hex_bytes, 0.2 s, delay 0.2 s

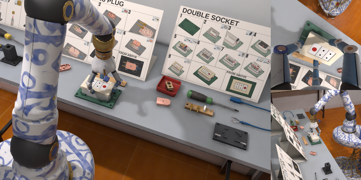R -59 741 761, 0 100 0, -94 0 33, 77, tips 0 -44 147, 42 24 147, -41 24 146. Base. Camera 798, 6 70 71, 100 -9 0

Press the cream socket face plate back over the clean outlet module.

7FF8017D08008008006428007C68008288178007D9817800800800800
